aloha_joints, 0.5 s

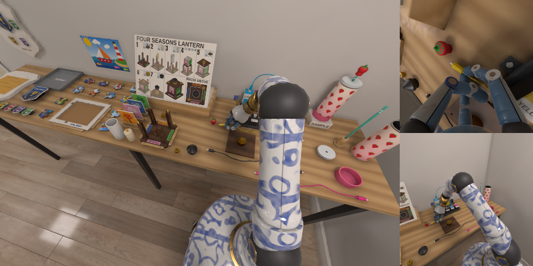R joints -20 39 -21 93 51 61 60, 559 173 20, -1 50 -86, 5 -86 -50, 13, tips 0 29 102, 6 -1 142, -9 0 143. Torso joints 412. Base. Camera 13 171 629, 59 16 -79, 27 -96 0
[-0.350, 0.679, -0.363, 1.622, 0.896, 1.066, 1.047, 0.09, 0.000, 0.029, 0.102, 0.006, -0.001, 0.142, -0.009, 0.000, 0.143, 0.412, 0.000, 0.000, 0.000]

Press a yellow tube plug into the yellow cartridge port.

[-0.371, 0.491, -0.361, 1.705, 0.818, 0.946, 0.806, 0.09, 0.000, 0.029, 0.102, -0.009, -0.002, 0.134, 0.005, -0.001, 0.136, 0.412, 0.000, 0.000, 0.000]
